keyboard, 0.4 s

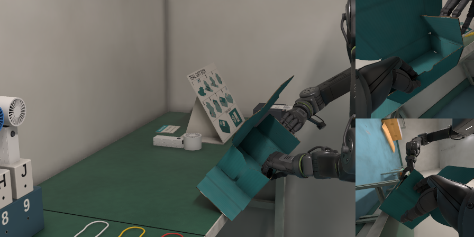R 315 481 1672, -68 69 -25, -5 -39 -92, 67, tips 13 -3 105, 17 76 105, 3 77 105, -10 78 102, -24 79 90. L 253 539 1509, -33 78 53, 68 58 -44, 0, tips 13 -32 103, 17 -41 104, 4 -40 104, -10 -39 102, -24 -40 92. Base. Camera 1369, 0 24 97, 100 1 0

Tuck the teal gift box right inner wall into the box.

R> a12 f6 s17 x55 thumb 2 37 -3 index 0 -22 -1 middle 0 -12 -1
